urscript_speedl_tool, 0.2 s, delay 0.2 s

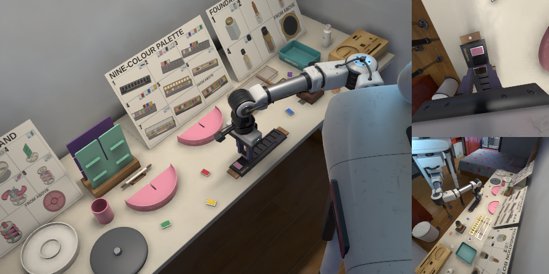R 9 1081 856, 0 100 -1, -67 1 74, 29. Base. Camera 1909, -8 75 65, 99 11 0

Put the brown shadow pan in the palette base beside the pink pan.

speedl(in_tool([0.001, -0.001, 0.013, -0.02, 0.03, -0.05]), a=5)
rq_move(206)
set_base([0.000, 0.000, 0.00])
